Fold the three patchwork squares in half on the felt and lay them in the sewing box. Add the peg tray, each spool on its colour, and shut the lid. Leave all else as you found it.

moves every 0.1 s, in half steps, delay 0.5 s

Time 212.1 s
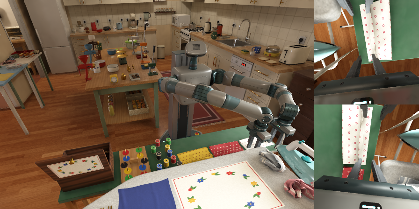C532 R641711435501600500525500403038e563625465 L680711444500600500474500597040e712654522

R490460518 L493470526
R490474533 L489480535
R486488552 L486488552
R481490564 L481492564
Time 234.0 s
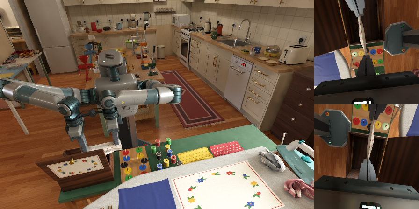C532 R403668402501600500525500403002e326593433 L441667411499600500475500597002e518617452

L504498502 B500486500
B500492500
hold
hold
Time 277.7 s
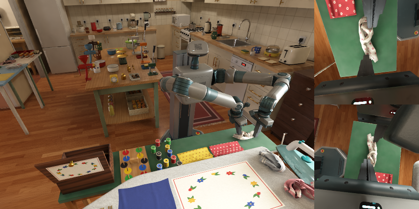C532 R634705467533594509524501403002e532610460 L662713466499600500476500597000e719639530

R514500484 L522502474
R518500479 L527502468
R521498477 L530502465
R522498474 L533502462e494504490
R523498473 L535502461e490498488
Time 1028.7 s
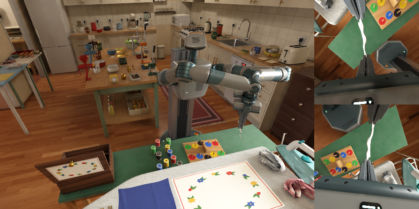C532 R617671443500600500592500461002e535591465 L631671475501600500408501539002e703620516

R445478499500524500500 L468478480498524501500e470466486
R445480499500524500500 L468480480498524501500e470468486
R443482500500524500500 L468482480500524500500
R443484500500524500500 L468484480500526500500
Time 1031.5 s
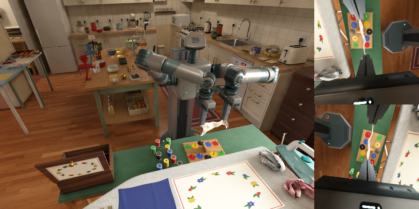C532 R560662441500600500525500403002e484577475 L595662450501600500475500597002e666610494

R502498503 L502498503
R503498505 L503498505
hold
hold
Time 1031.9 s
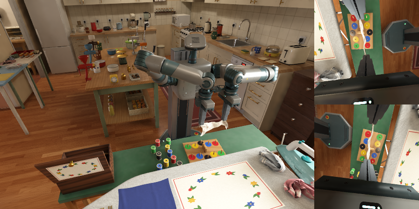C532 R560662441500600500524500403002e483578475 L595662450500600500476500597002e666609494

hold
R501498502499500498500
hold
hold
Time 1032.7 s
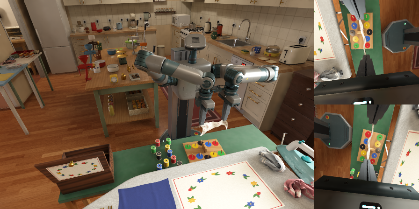C532 R560662442500600500524500403002e483577475 L595662450500600500476500597002e666609494

R499476510 L499476510
hold
hold
hold
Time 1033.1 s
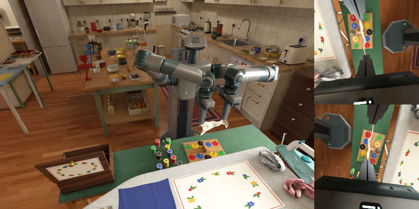C532 R560660442501600500524500403002e482577476 L595660450500600500476500597002e666608494

L501498502
B501497500
B501491500
B500485500
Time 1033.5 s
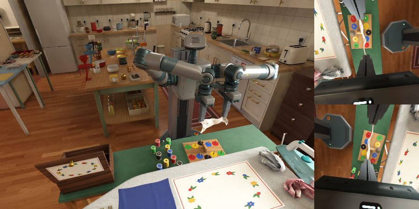C532 R560657443501600500524500403002e482576477 L595657451500600499476501597002e666606495

B500479500
B500472500
B500466500
B500460500
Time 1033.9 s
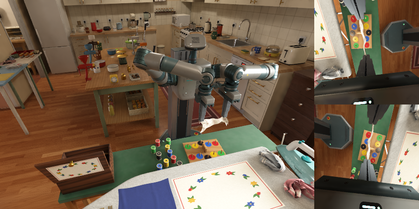C532 R559656443500600500524500403002e481576477 L595657451500600499476501597002e665606495

B500455500
B501450500
B501446499
B500441499
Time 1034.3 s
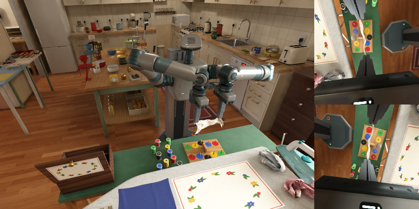C532 R550656440500600500524500403002e473576474 L585657448500600499476500597002e657606492

B500437500
B500434500
B501431500
B501429499
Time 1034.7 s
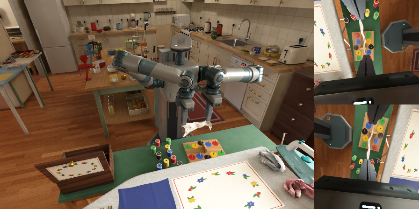C532 R531657435500600500524500403002e455576469 L566657443500600500476501597002e639606487

B501427500
B500426500
B500425500
B500425499
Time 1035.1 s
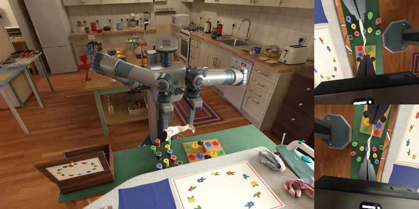C532 R504657427501600500524500403002e430576462 L539657436500600500476501597002e614606480

B501426499
B501427500
B500429500
B500431500
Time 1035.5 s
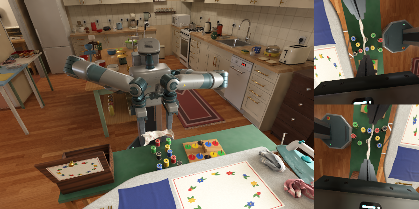C532 R474657419501600500524500403002e400576454 L509657427500600500476500597002e584606472

B500434499
B501437499
B500441500
B500445500
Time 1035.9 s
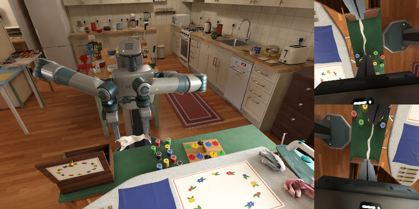C532 R443657410501600500523500403002e369576446 L478657418500600500476500597002e553606463

B500450500
B501455500
B501461500
B500467500
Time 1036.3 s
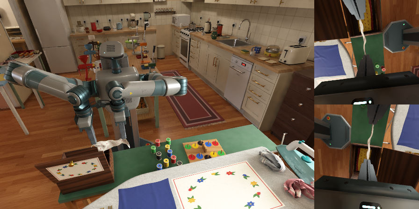C532 R416657403501600500523500403002e341576438 L451657411500600500476501597002e525606455

R504498502 B500472500
B500478500
B500485500
B500492500
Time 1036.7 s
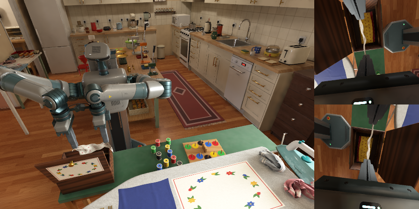C532 R396657398501600500523500403002e320576432 L431657406500600500476501597002e504606450

hold
hold
hold
hold
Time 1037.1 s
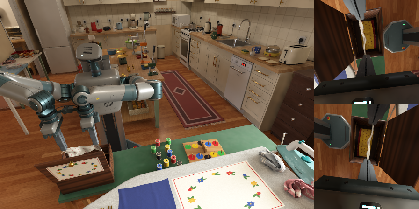C532 R385657395501600500523500403002e309576429 L420657403500600500476500597002e492606446

hold
R501506497497500499500 L501506497497500499500
R504516491493500500500 L504514491493500500500
R504530483489500498500 L504530483489500498500
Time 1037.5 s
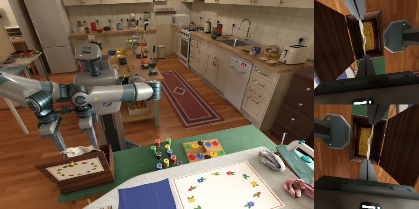C532 R385657394501600500523500403002e307576428 L420657402500600500476500597002e491606446

R507542477483500496500 L505540478483500496500
R504550473482500495500 L504550473481500496500
R503552472480500494500 L504552473481500496500
R506552475482500495500e494528483 L506552475483500496500
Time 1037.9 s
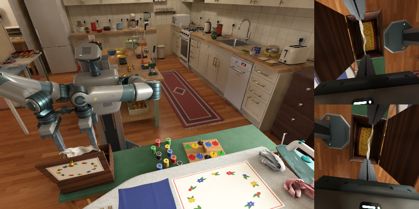C532 R384657394501600499523499403002e306576428 L419657402500600499476501597002e490606446

R505550478483500496500e492538477 L505550478483500496500
R506550480485500495500 L504550481485500498500
R505550482486500497500 L504552481486500497500
R505550485486500497500 L504552483486500497500
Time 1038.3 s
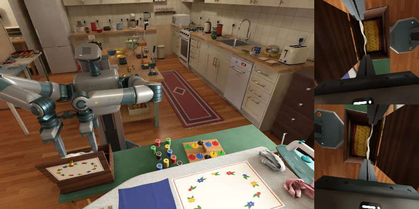C532 R385664390503600491523491403002e306578427 L420664398503600490476510597002e491609445

R505552485487500499500 L505552485488500496500e504524495
R504552488489500498500e501536476 L504550491
R502552496e495550470 L502550496494500499500
R497550514 L498550511
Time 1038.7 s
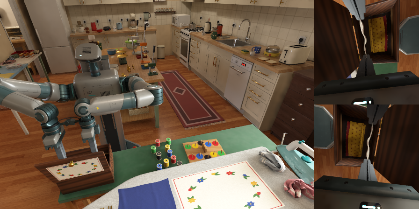C532 R386673385505598482523481404002e304582424 L421673394504598482476519595002e493613445

R492550531503500501500 L492550531501500502500
R488552555511500502500 L487552554509500504500
R485554569517500504500 L485556569517500504500
R486554571519500504500 L486554571520500506500
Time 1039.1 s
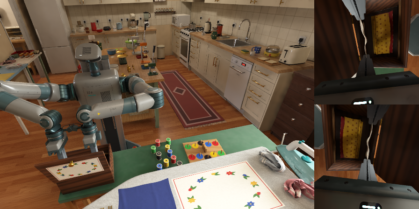C532 R386682383506597476523475406002e305586422 L421681391506597476477525594002e494617444

R485550566522500505500 L485550566522500505500
R487542558519500504500 L487542558519500504500
R488536552519500504500e507520489 L488536552519500504500
R490532547517500504500 L491534549517500504500
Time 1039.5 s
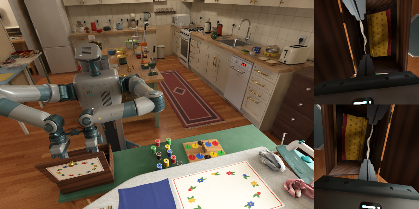C532 R385690388506597478523477405002e303592419 L420690396506597478476523594002e494622443

R490530544517500504500 L490532544517500504500
R493528538514500503500 L493528538514500503500
R493522530511500502500 L492522529511500502500
R496512519 L496512519
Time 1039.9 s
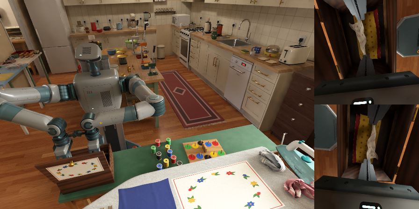C532 R382699398504599489523489403002e303597416 L417699406503599489476511596002e495628442

hold
hold
R500500504501500502500
hold
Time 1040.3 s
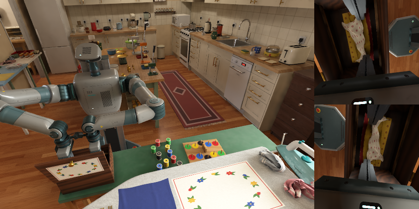C532 R381704405502600498523497403002e303599415 L415704413501600498476503597002e495632442

hold
R501498502
hold
L502498503
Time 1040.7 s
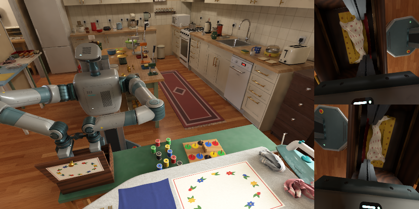C532 R380705406501600500524499403002e303600415 L415705415501600500476500597002e495634442

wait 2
R500500507 L500500507
R499502510 L499504510
R497504514 L497506514
R497506514500500500510 L498506515500500500510
R499504513500500500507 L497504514500500500507
R499502510500500500512 Le500498500
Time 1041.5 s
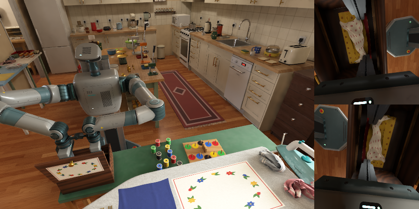C532 R380705406501600500524500403002e303601414 L415705415501600500476501597002e495634442

L500498507500500500507
R499498506
R500498504 L500498504
R500496504 L499498503
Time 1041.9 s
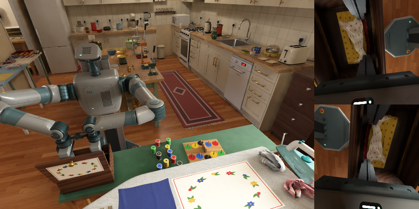C532 R380706408500600500524500403002e303601414 L415706416501600500476501597012e495635442

R502490503 L499490503
R500480504 L500482504
R499468503 L500468504
R499458503 L502458503
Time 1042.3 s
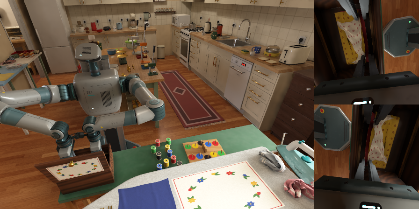C532 R379707409501600500524500403014e303601414 L414706417501600500476501597014e495634442

R500446500e494472516 L501446502
R503436498 L502436499
R503426493 L503426493
R504416491 L504416491
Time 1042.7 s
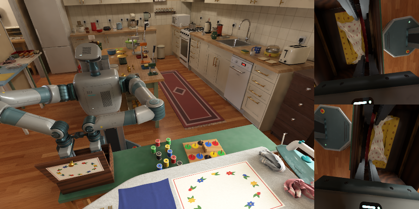C532 R379705409501600500524500403014e303600415 L414705417501600500476500597014e495633442

R504414488 L504414488
R504416488e496466519 L504416488e495452508
R504432491 L505432490e497460507
R505448492 L505448492e496470505
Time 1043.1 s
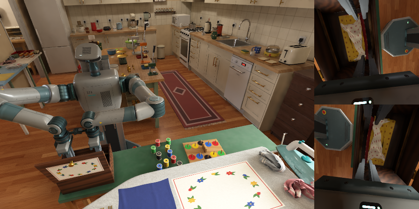C532 R379698409501600500524500403014e301596417 L414698417501600500476501597014e495629442

R503468498 L502470496e500482504
L502484499e498494501
hold
hold
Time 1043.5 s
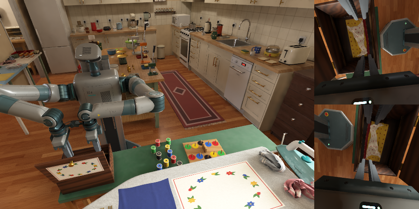C532 R380685407501600500524500403014e299591421 L415685415501600500476500597014e494621443

hold
hold
hold
hold
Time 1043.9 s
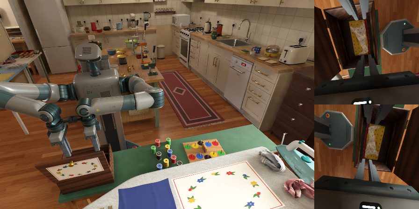C532 R380678406501600500524500403014e299588423 L415678414501600500476501597014e494617444

hold
R502498503
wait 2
R498480504500498500504 L503482498500500500508
R493460504500496500506 L508466495500498500516
R485438507499494498500 L512450490500494500500
R478430509499494498500 L519446488498492501503
R463438509 L521456489498490501500
R450450508e455490531 L528470492500486500503
R429462507 L535484495500482500500
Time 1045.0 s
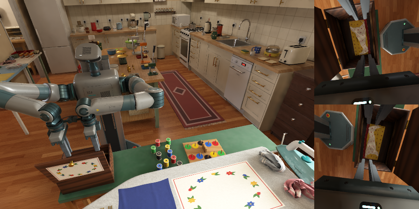C532 R380678406500600500524500403018e299588423 L415678414501600500476500597019e494617444

R407468507 L539490499500478500500
R388470507 L543492501500476500500
R376472506e398534555 L547492503500474500504
R370476504e398540560 L549492502500474500500
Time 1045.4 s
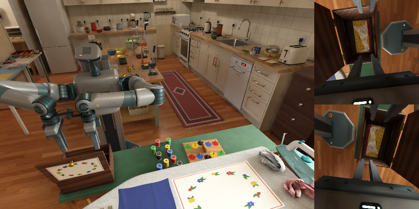C532 R377668407501600500527500404020e294585427 L418670412500600499472501596033e495613446

R371480506e405544560 L550492504500474500500
R380482505 L545494504500476500500
R393486504 L539496506500478500500
R417490503 L531496504500482500500
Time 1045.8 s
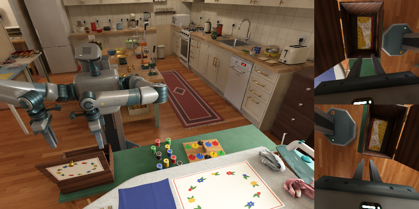C532 R363662407502600500527499404020e281587434 L423668411500600500462500592036e499612448

R442492501 L524498504500488500500
R466494503
hold
R497496502499498503500 L502498503500498500500
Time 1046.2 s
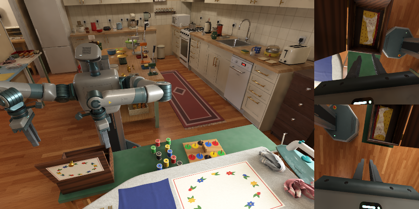C532 R342658408502600500527499404020e264594444 L431667411500600500449500586040e505611451

hold
hold
R502498503
hold
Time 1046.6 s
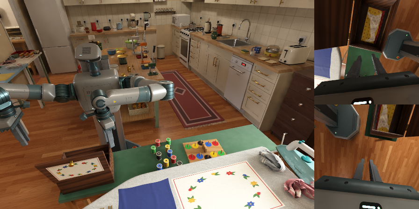C532 R331657407502600500527500404020e256600449 L435667412500600500442500581040e508611453

B500501500
B500505500
B500514500
B500525500
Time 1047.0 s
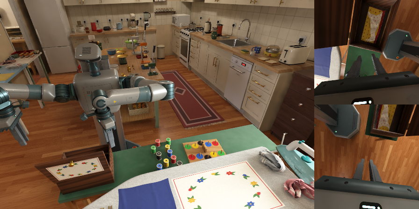C532 R330657407501600500528500404020e256600450 L435667412500600500441500581040e508611453

B500536501
B500545501
B500552501
B500558501
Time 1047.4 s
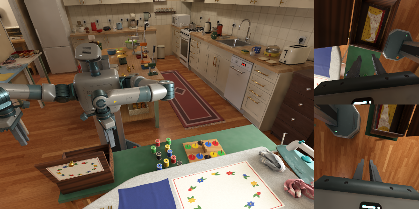C532 R331657408501600500528500404020e257600450 L436667412501600500441500581040e509611454

B500563501
L501498502 B500567501
B500569501
B500569502
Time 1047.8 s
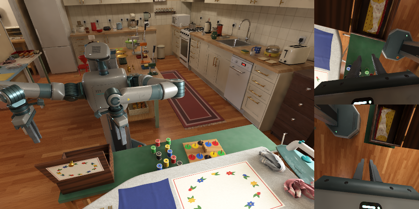C532 R347657412501600500528500404020e271600453 L453667416500600500441500581040e523611458

B500568502
B500565501
B500561501
B500555501
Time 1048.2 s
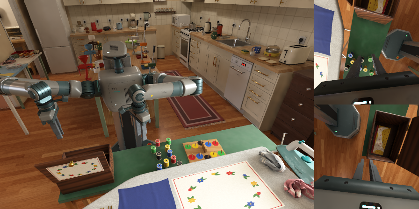C532 R374657419501600500528500404020e296600460 L479667423500600500441500580040e548611465

B500547501
B500539500
B500529501
B500519500
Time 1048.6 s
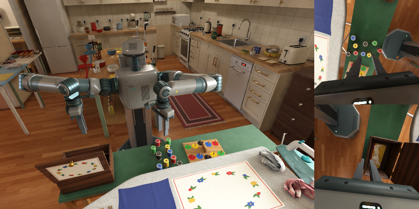C532 R402657426501600500529500404020e324600467 L508667431500600500440500580040e577611473

B500509500
hold
hold
hold
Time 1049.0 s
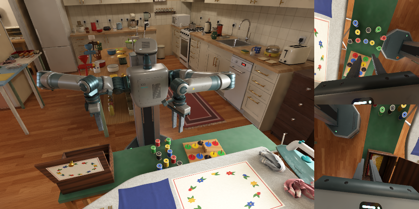C532 R421657432500600500529500404020e345600472 L527667437500600500440500580040e597611479

hold
hold
L501504494500506500503
L498510485500512500500
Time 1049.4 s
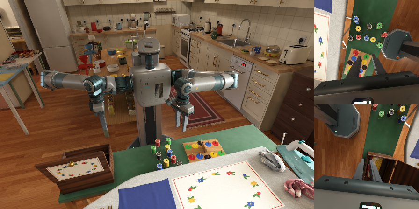C532 R424657432501600500529500404020e350600473 L530667437500600500440500580040e602611480

L494520468500522500500
L493530452500530500500
L492540439500538500500
L491548430500544500500
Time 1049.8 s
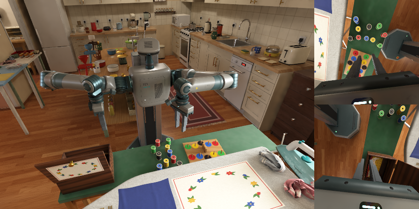C532 R424657432501600500529500404020e350600473 L530667437500600500440500580041e602611480

L492552427498548501500
L492554427498548501500
L494552435497544499500
L495550444497538499500
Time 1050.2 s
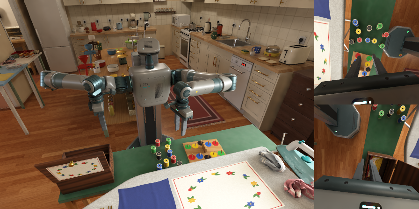C532 R424657432501600500529500404020e350600474 L529670432500600500451500587043e600614478

L498546456497532499500
L499546465498526501500e480526487
L502546473498524501500
L501546476498520501500
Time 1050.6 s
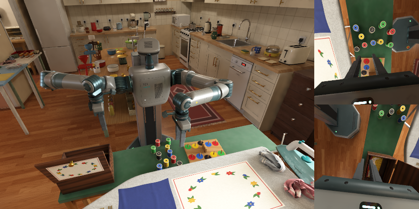C532 R424657432501600500529500404020e350600473 L527679420500600501475499597043e594621473

L502544480497518499500
L500540481499516498500
L500532486500512500500
L502522492500508500500
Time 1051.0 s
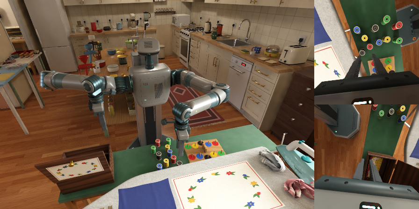C532 R424657432501600500529500404020e350600474 L526687412500600501493499600043e589627469

L502512496
L503504501498502501500
L501500502
hold
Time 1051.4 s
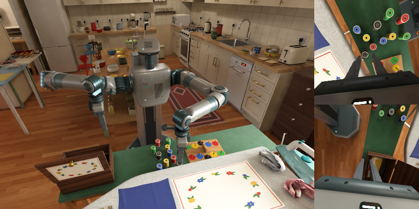C532 R424657432501600500529500404020e350600474 L526694408501600500504500600043e587631468

hold
hold
L500506500
L499514498
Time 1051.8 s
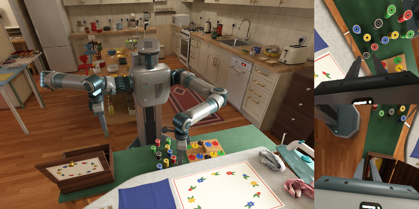C532 R424657432501600500529500404020e350600474 L526697407500600500506500600043e586633467

L498526497
L496532498
L497536499
L500534500
L501532502
L502532503
